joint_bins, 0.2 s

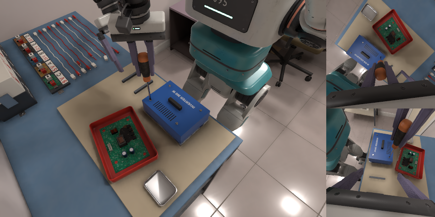R joints 76 70 -63 126 111 -79 -34, 351 -170 172, 0 50 -87, 100 0 0, 127. L joints 132 0 -113 86 135 -76 120, 393 -52 224, 1 1 -100, 75 -66 0, 29. Torso joints 318. Base. Camera 615 302 614, -35 -45 -82, -74 67 -5

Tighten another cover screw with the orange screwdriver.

128 128 128 128 128 128 128 254 117 133 141 130 112 120 53 0 128 128 128 128
